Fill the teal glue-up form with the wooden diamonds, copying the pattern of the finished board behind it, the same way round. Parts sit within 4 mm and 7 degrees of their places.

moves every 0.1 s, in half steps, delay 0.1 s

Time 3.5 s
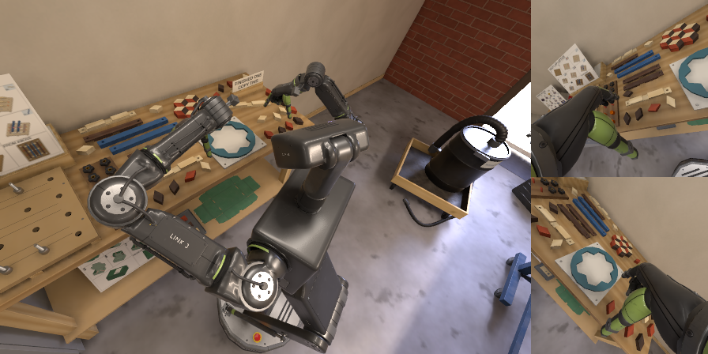C552 R536654460500600500414500552072t515488623i515606624m506544575r490541566l479539560e613655443 L464645390501600499586499448096t515512623i521394624m504394625r487393622l472396602e446604310

Re481520507
Re481522507
Re477522508
Re477522508
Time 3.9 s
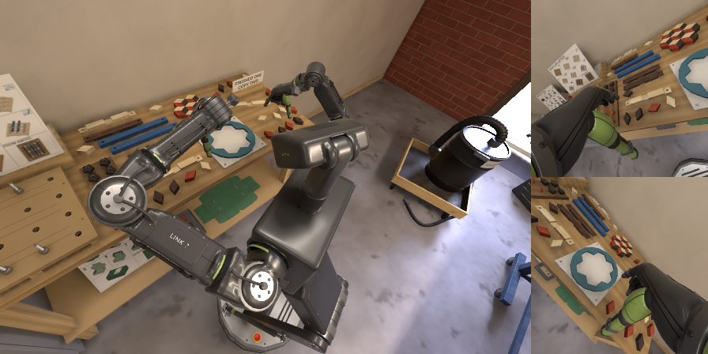C552 R536654460500600500414500552072t515488623i515606624m506544575r490541566l479539560e609659444 L464645390501600499586499448096t515512623i521394624m504394625r487393622l472396602e446604310

Re475524507
R503498497e469524507
Rt500502501i500498501e467526507
R494504492t500512501i500489501e467526507 L497500489
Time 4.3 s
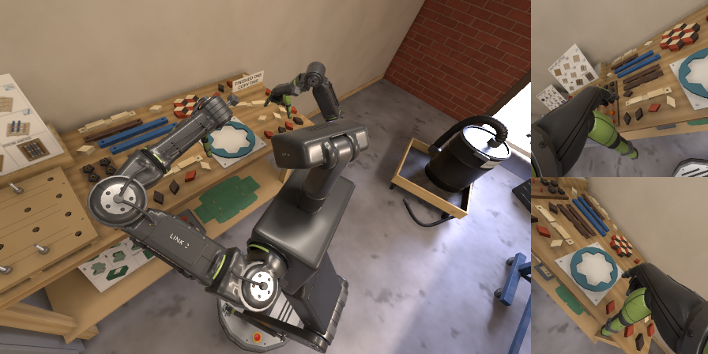C552 R536654460500600500414500552072t515488623i515606624m506544575r490541566l479539560e603664446 L464645390501600499586499448096t515512623i521394624m504394625r487393622l472396602e446604310

R481514486500498500500t500512501i500488501e476520503 L493500475500498500500
R464522473500496500500t500513501i500487500 L485500454500496500500
R448524463502496501500i500488500 L478500435502494501500
R432528454502496501500t500505498i500487500 L471502416502494501500
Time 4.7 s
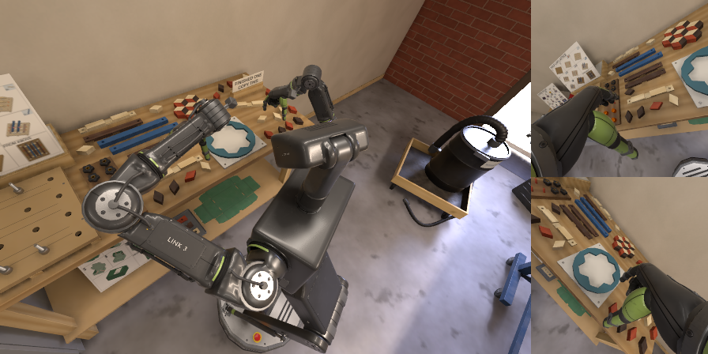C552 R532657458500600499414500550052t515501626i515592625m506544575r490541566l479539560e598668447 L462645385501600499586499450096t515512623i521394624m504394625r487393622l472396602e444605306

R420532447500494500500t500509499i500494500 L465502402500494500500
R420534447t500511500i500495500e490454518 L464502399498494499500
R425534450499496502500t500505500i500494500m500500499e465478519 L466502404498494499500e491512405
R425536452499496502500t500502500i500497500e433516520 L466502406500494500500
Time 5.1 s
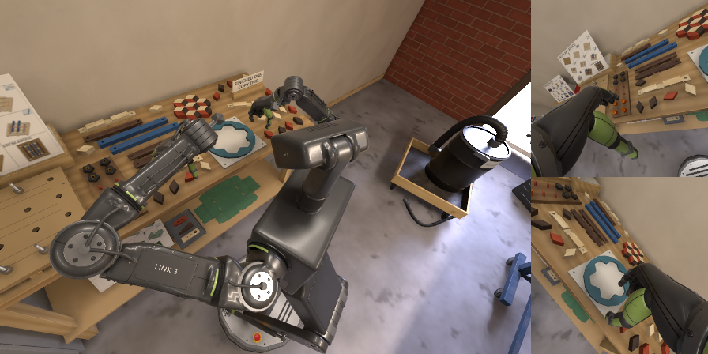C552 R516664447501600500412501547036t515511624i515581625m506544575r490541566l479539560e598659450 L455646366500600500589500454096t515512623i521394624m504394625r487393622l472396602e440608287

R421540451499496502500t500503500 L465502402500494500500
R418542448502494501500t500506500i500493500l500500499 L463504395500494500500
R417544443502494501500t501518498i501481497m500500497r500500497l501500498 L464504393500494500500
R419544444500494500500t500501500i500502500m500500501r500499500l501500500 L464504393498494499500
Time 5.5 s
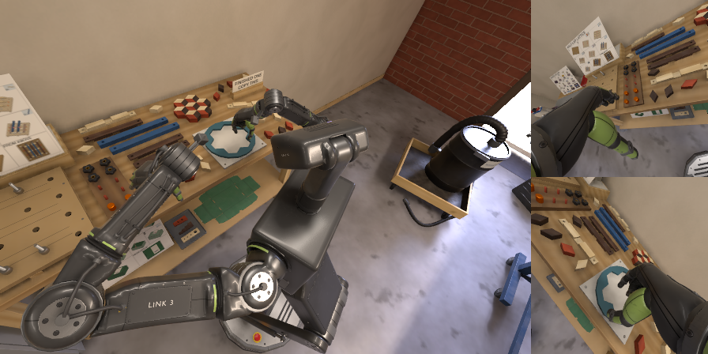C552 R497674436500600500410500543026t515517624i515573625m506544573r490540566l478539559e574668452 L446647342500600501591500458096t515512623i521394624m504394625r487393622l472396602e441616258

R420544447500494500500r500500501l500500501 L463502395498494499500
R419546448501496502500i499511501m500500502 L463502395500494500500
R421546449501496502500 L463504395499494502500
R421544449500494500500 L465504395498494501500
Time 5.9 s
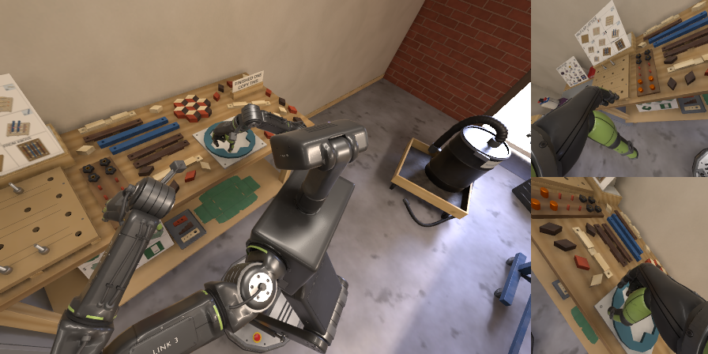C552 R479684424500600500408500540028t515517624i515577625m506544574r490540566l479539560e555677447 L438648319501600501593500462096t515512623i521394624m504394625r487393622l472396602e451627235

R419544448500494500500t500499500 L464502397498494499500
R419542448501494502500 L464502397500494500500
R419542448 L465502395500494500500
R419540450499496502500 L467502402499492502500
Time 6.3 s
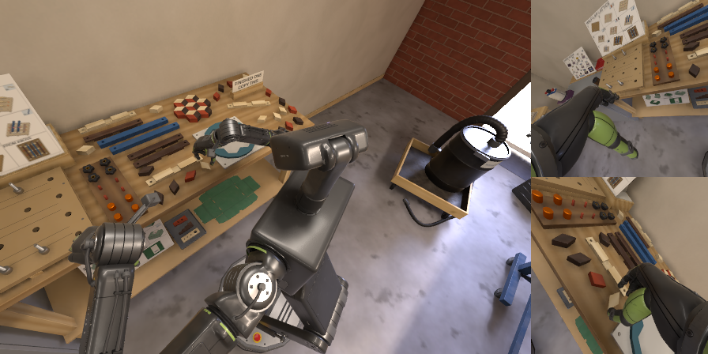C552 R461694413500600500407500536029t515516624i515577625m506544574r490540566l478539560e539682439 L429650297501600500594500466096t515512623i521394624m504394625r487393622l472396602e466637220

R419536450499494502500 L471502416499492502500
R422534453499494502500 L478502435
R431532458499494502500 L485500454500496500500
R445528467e477504478 L492498472e510512495
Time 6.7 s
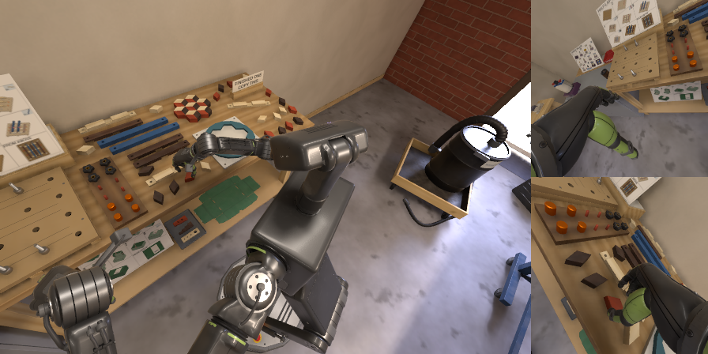C552 R443702402501600500405501532029t515516624i515577625m506544574r490540566l478539560e526684429 L423651280500600501595500470096t515512623i521394624m504394625r487393622l472396602e476642214

R463524478499496502500e473498477 L498498491498498501500
R478516489
R493508496
hold
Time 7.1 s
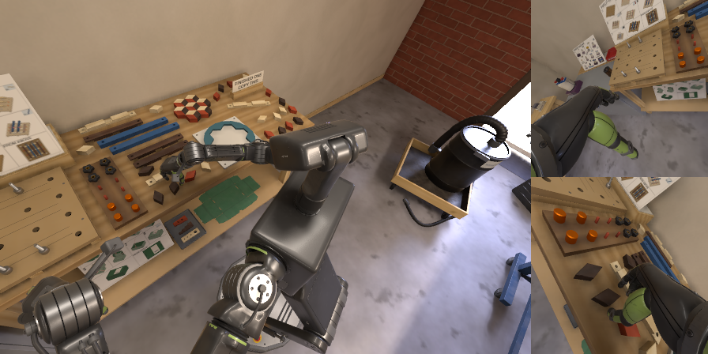C552 R435707397500600500405500530029t515516624i515577625m506544574r490540566l478539560e523684426 L422651277500600500596500472096t515512623i521394624m504394625r487393622l472396602e476643214

L504496499
hold
R502498501
hold
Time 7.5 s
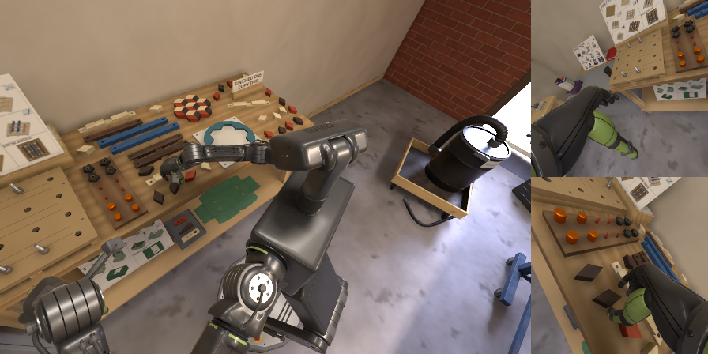C552 R435707397500600500405500530029t515516624i515577625m506544574r490540566l478539560e523684426 L422651277500600500596500472096t515512623i521394624m504394625r487393622l472396602e476643214

R504496501 L505496504
hold
L506496502
hold
hold
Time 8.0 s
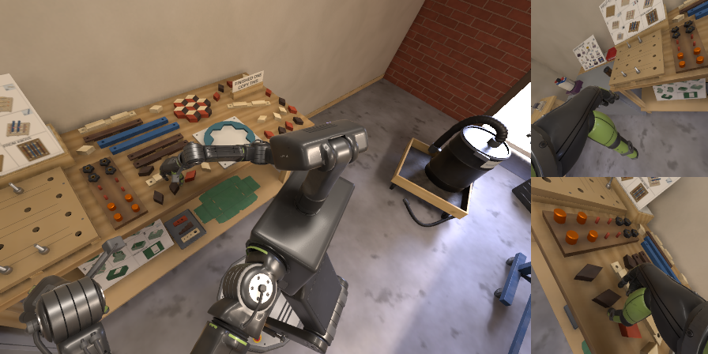C552 R435707397500600500405500530029t515516624i515577625m506544574r490540566l478539560e523684426 L423650277500600500596500472096t515512623i521394624m504394625r487393622l472396602e476643214

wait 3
R499512498
R497526495502498499500t500501500
R499532496t500505500i500496500m500500499r500500499l500500499
R501526498m500499500r499500500l501500500
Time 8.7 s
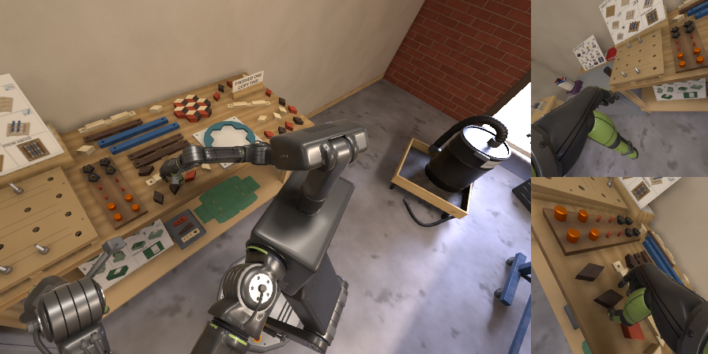C552 R435711396500600501404500529029t515517624i515577625m506544574r490540566l478539560e523686425 L423650277500600500596500472096t515512623i521394624m504394625r487393622l472396602e476643214

R502518501t500501500i500498500m500500501r499500500
R504508501t500505499i500495499m500500499r500500499l500500499 L504496501
Rt500504500i500496500m500501500r501500500l500501500
Ri500496500l500500501
